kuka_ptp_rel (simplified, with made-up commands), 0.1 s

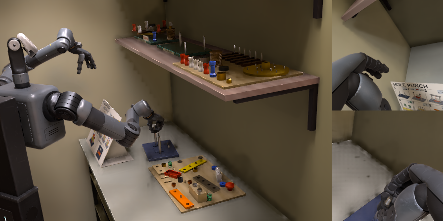R joints 35 36 -39 81 20 -57 71, 719 -215 938, 15 23 -96, 92 -39 5, 16, tips 17 31 123, 25 64 124, 6 63 125, -13 42 57. L joints 81 58 -44 117 70 -101 69, 555 88 1316, 0 0 -100, -100 0 0, 96, tips 17 13 122, 29 -106 123, 6 -107 125, -18 -107 121. Torso joints 744. Base. Camera -1045 -1360 1779, 81 49 -33, 49 -87 -7

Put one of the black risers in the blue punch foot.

R: PTP_REL {A1 -0.45, A2 -0.85, A3 -0.41, A4 -1.82, A5 -0.92, A6 1.76, A7 0.22}
R: GRIP(1.0)
